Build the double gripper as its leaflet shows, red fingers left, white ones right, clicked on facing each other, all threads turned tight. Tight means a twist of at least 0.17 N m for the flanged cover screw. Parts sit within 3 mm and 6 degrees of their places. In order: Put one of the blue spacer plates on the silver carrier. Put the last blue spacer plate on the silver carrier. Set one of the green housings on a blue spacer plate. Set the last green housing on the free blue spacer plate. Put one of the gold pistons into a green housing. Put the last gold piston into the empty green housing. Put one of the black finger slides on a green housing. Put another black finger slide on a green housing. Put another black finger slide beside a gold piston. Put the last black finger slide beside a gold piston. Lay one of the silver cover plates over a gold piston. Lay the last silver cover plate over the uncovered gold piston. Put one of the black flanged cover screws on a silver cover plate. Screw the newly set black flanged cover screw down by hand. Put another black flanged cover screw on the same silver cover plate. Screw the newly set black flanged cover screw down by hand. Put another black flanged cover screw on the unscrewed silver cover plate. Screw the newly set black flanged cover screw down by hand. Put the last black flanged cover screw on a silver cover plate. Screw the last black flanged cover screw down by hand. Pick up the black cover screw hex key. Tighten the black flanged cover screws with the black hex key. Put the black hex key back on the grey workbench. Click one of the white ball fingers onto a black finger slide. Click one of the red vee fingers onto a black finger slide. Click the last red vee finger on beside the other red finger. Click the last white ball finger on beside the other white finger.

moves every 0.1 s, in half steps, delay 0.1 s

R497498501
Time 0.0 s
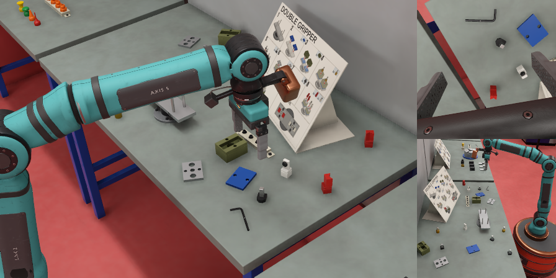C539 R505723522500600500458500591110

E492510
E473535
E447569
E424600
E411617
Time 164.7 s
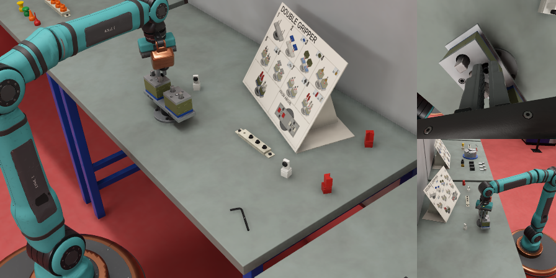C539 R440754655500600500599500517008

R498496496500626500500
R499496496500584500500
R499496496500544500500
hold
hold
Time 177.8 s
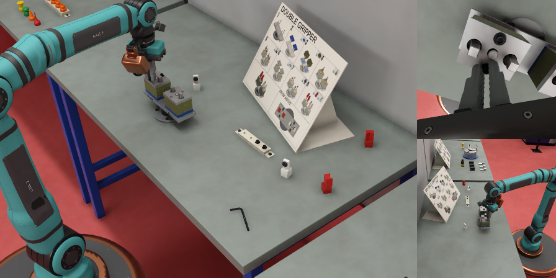C539 R432753649500600500592500461010

R499498498500436500500
R499496498500386500500
R499496498500360500500
R498498498500352500500
R498498498500350500500
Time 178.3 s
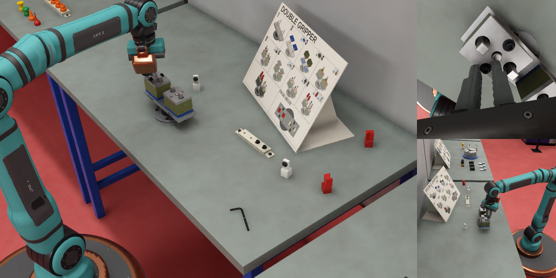C539 R432753649500600500599500512014

R498498498500350500500
R499498497500350500500
R498498499500350500500
R499498498500350500500
R499498498500350500500
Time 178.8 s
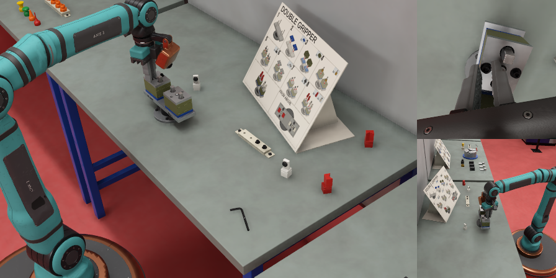C539 R432753649500600500540500592014

R499498498502350499500
R498498498502350500500
R498498498502350498500
R499498497501350498500
R499498497500348500500
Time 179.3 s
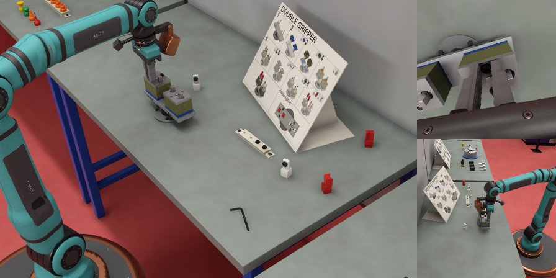C539 R432753649500600500440500580014

R499498499500350500500
R499498498500350500500
R499496498500350500500
R500496498500350500500
R500498498500350500500
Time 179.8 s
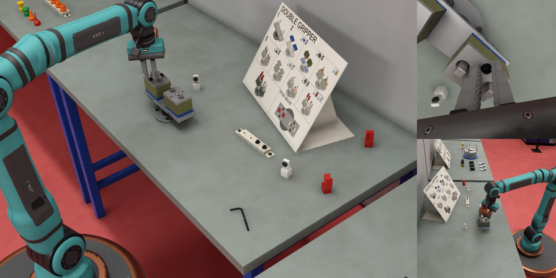C539 R432753649500600500401500488014

R498498500500350500500
R498498499500350500500
R498498499500350500500
R499498498500350500500
R499498498500370500500
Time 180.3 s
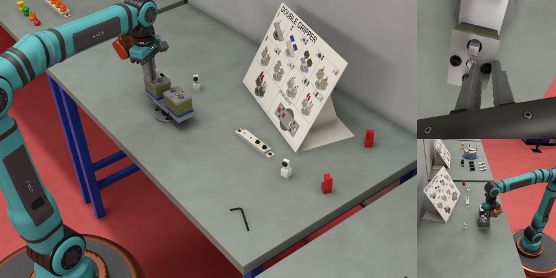C539 R432753649500600500460500408014

R499498498500414500500
hold
hold
hold
hold
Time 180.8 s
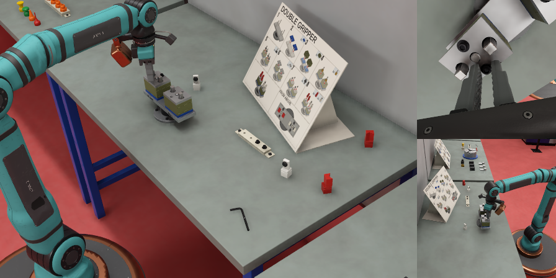C539 R432753649500600500508500400014

R498498498500546500486
R498498498500592500500
R498498498500632500500
R498498498500646500500
R497498499500650500500
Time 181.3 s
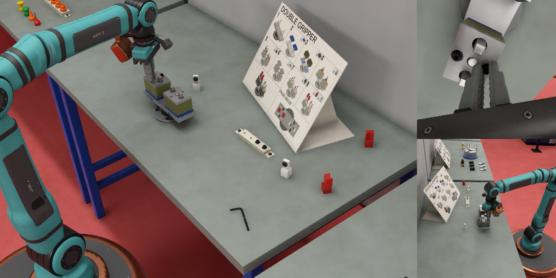C539 R432753649500600500461500408008

R499498498500650500500
R499498498500650500500
R498498499500650500500
R498498499500650500500
R500498500502650498500
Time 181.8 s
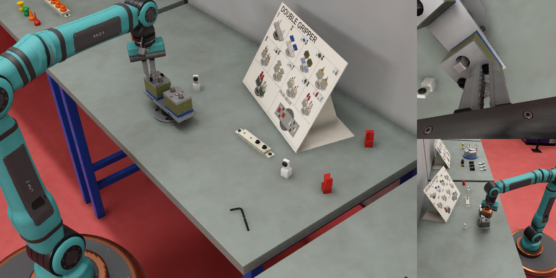C539 R432753649500600499401500488008

R500498500502650498500
R500498500502650498500
R500498500500652500500
R500498500500652500500
R501498499500650500500
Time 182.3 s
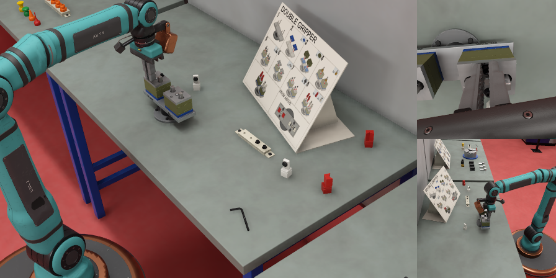C539 R431753649499600500440500580008

R501498498499650497500
R501498498499650497500
R500498498500650498500
R500498498500650500500
R501496497500650500500
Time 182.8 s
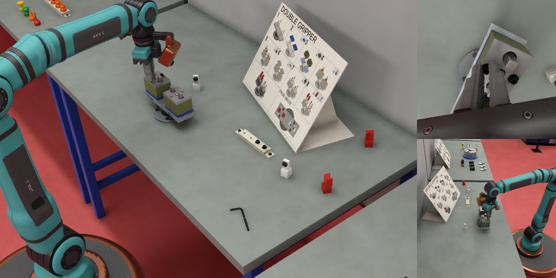C539 R431753649500600500539500592008

R501496497500650500500
R500496497500650500500
R500496497500650500500
R499496497500650500500
R500496498500648500500
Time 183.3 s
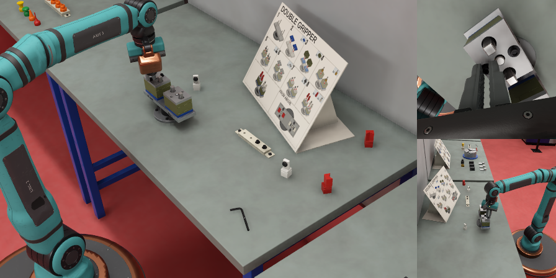C539 R432753650500600501599500512008

R500496498500612500500
R500496498498564500510
R499496498498490501506
R499498498500424500500
R498498496500378500500
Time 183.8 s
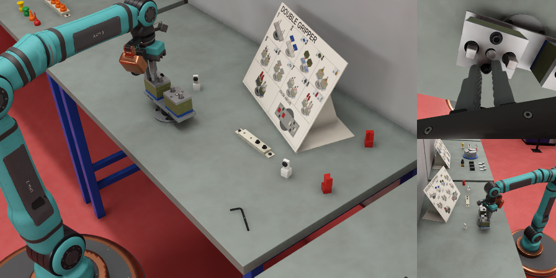C539 R432753650500600500592500461014

R499498496500358500500
R498498498500352500500
R498498500500350500500
R498498499500348500500
R499498497500350500500
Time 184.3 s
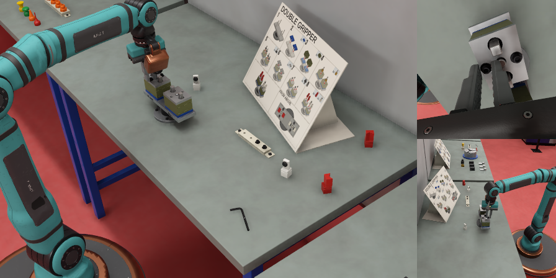C539 R432753650500600500584500555014

R500498497500350500500
R499498498500350500500
R499498498502350499500
R498498499502350499500
R498498498502350500500
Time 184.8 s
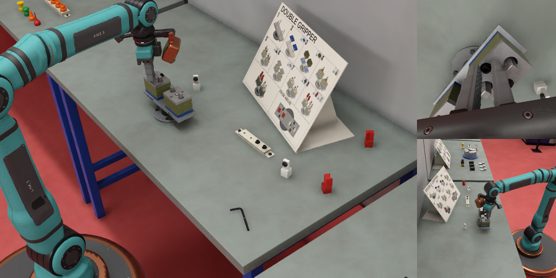C539 R432753650500600500494500600014

R498498498500350500500
R499498497500350500500
R499498497500350500500
R499496499500350500500
R499496498500350500500
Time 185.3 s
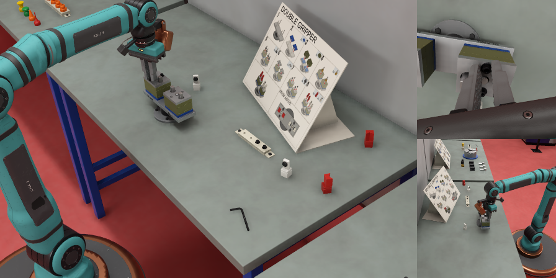C539 R432753649500600500411500545014

R499498498500350500500
R500498498500350500500
R500498498500350500500
R499498498500350500500
R498498499500350500500
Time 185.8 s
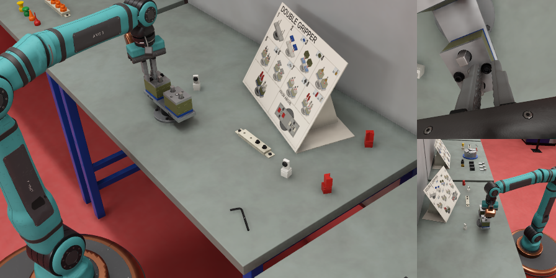C539 R432753649500600500416500445014

R498498499500350500500
R499498498500350500500
R499498498500378500500
R499498498500424500500
hold
